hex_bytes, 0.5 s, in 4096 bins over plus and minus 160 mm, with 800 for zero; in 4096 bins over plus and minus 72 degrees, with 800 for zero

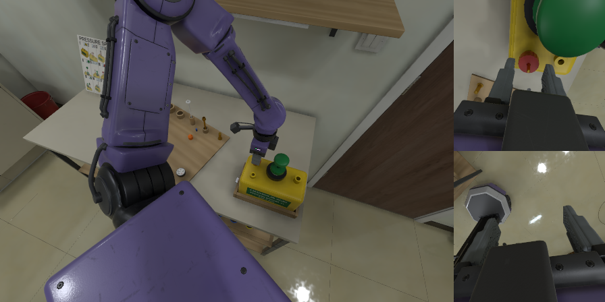R 652 281 -250, 0 100 0, 67 0 -74, 94. L 110 551 351, 0 100 1, -38 1 -92, 42. Base. Head 48 56. Camera 746, 0 83 56, 100 0 0

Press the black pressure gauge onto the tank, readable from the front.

8008008008008008000007F680174D8037FA28E8E9800800800800800
